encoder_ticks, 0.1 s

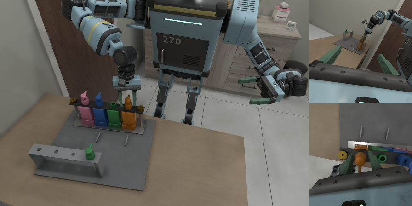R joints 127 36 -120 115 -97 59 52, 472 -146 964, 23 8 -97, 45 -89 3, 45. L joints -4 36 36 122 -54 77 -59, 331 323 1052, 38 -92 -7, -92 -39 8, 110. Torso joints 469. Base. Camera 1041 139 1560, -70 -20 -69, -30 95 3
3491,2454,679,3352,945,2719,2645,45,2007,2461,2459,3431,1432,2922,1373,110,469,0,0,2048

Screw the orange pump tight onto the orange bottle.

3483,2427,693,3284,1062,2767,2502,45,2007,2461,2459,3431,1432,2922,1373,110,469,0,0,2048
